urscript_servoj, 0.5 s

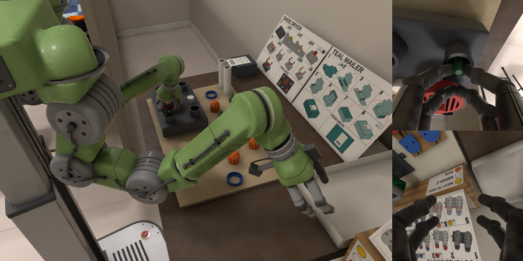R joints 39 -23 87 75 131 132 41, 447 -492 314, 44 -36 -82, 62 78 0, 60, tips 18 -38 147, 18 38 147, -18 38 147, -18 -38 147. L joints -11 -43 83 70 37 -149 59, 394 228 121, 0 38 -93, -100 7 3, 8, tips 19 13 146, 18 -11 146, -18 -7 146, -18 4 146. Torso joints 673. Base. Camera 64 -731 839, 33 69 -65, 88 -47 -6
servoj([0.6737, -0.4045, 1.5198, 1.3173, 2.2908, 2.3079, 0.7219]) # right
rq_move(134) # right
set_thumb([0.018, -0.038, 0.147]) # right
set_index([0.018, 0.038, 0.147]) # right
set_middle([-0.018, 0.038, 0.147]) # right
set_ring([-0.018, -0.038, 0.147]) # right
servoj([-0.2000, -0.7532, 1.4560, 1.2232, 0.6529, -2.5995, 1.0378]) # left
rq_move(238) # left
set_thumb([0.019, 0.013, 0.146]) # left
set_index([0.018, -0.011, 0.146]) # left
set_middle([-0.018, -0.007, 0.146]) # left
set_ring([-0.018, 0.004, 0.146]) # left
set_torso([0.673])
set_base([0.000, 0.000, 0.0000])

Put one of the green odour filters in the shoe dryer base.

rq_move(133) # right
servoj([-0.2002, -0.7519, 1.4519, 1.2243, 0.6500, -2.5958, 1.0355]) # left
rq_move(218) # left
set_thumb([0.019, 0.019, 0.146]) # left
set_index([0.018, -0.017, 0.146]) # left
set_middle([-0.018, -0.014, 0.147]) # left
set_ring([-0.018, 0.012, 0.147]) # left
